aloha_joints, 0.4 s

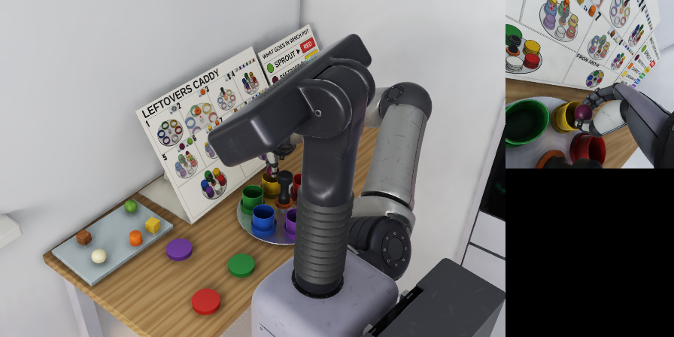R joints 145 57 8 101 -111 -43 85, 515 -398 80, 0 0 -100, 79 -62 -1, 24, tips 13 20 104, 20 57 105, 5 56 105, -8 36 47. Torso joints 744. Base. Camera -259 413 950, 57 -55 -61, -69 -72 0
[2.533, 0.992, 0.134, 1.762, -1.934, -0.747, 1.482, 0.30, 0.013, 0.020, 0.104, 0.020, 0.057, 0.105, 0.005, 0.056, 0.105, -0.008, 0.036, 0.047, 0.744, 0.000, 0.000, 0.000]

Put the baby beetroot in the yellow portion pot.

[2.506, 0.994, 0.139, 1.762, -1.976, -0.735, 1.522, 0.11, 0.014, 0.040, 0.098, 0.018, 0.047, 0.102, 0.005, 0.048, 0.101, -0.008, 0.036, 0.047, 0.744, 0.000, 0.000, 0.000]
